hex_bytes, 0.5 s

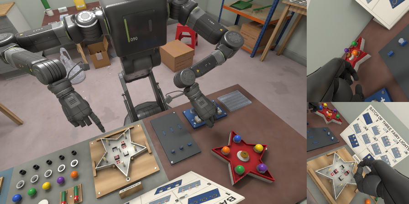R -272 469 341, 0 100 0, 67 0 -74, 0, tips 33 78 94, 29 110 121, 5 40 64, -10 38 59, -22 37 54. L 187 586 394, 31 95 -1, -44 15 89, 2, tips 18 -34 106, 18 -60 108, 6 -43 74, -10 -40 66, -21 -39 59. Base. Camera 1420, -6 74 67, 100 8 0

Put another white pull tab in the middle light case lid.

7FD803802800800800FFF800800800800800800800800800800800800800800800D5B6A073A800800800F94800800800800800800800800800800800800800800800800800800
